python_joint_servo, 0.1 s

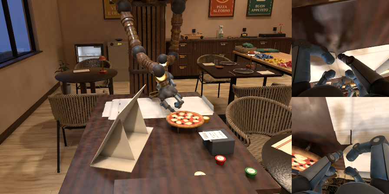R joints -12 37 8 52 13 -74 -115, 845 -55 39, 21 32 -92, -49 85 19, 14, tips 0 0 179, 34 0 132, 0 34 132, -34 0 133. L joints -4 -12 -29 113 -17 -83 -32, 482 13 32, 38 0 -92, -43 89 -17, 15, tips 0 0 179, 34 0 132, 0 -34 132, -34 0 132. Torso joints 512. Base. Camera 2134 -539 624, -92 21 -33, 23 97 -2
right.servo_j([-0.201, 0.640, 0.138, 0.900, 0.234, -1.297, -2.015])
right.gripper.move(0.014)
right.move_thumb(0.000, 0.000, 0.179)
right.move_index(0.034, 0.000, 0.132)
right.move_middle(0.000, 0.034, 0.132)
right.move_ring(-0.034, 0.000, 0.133)
left.servo_j([-0.064, -0.214, -0.499, 1.975, -0.304, -1.447, -0.564])
left.gripper.move(0.015)
left.move_thumb(0.000, 0.000, 0.179)
left.move_index(0.034, 0.000, 0.132)
left.move_middle(0.000, -0.034, 0.132)
left.move_ring(-0.034, 0.000, 0.132)
torso.move(0.512)
base.move(0.000, 0.000, 0.000)

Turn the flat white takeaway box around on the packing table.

right.servo_j([-0.199, 0.644, 0.136, 0.856, 0.236, -1.253, -2.025])
left.servo_j([-0.064, -0.218, -0.494, 1.951, -0.305, -1.416, -0.561])
left.move_thumb(0.000, 0.001, 0.179)
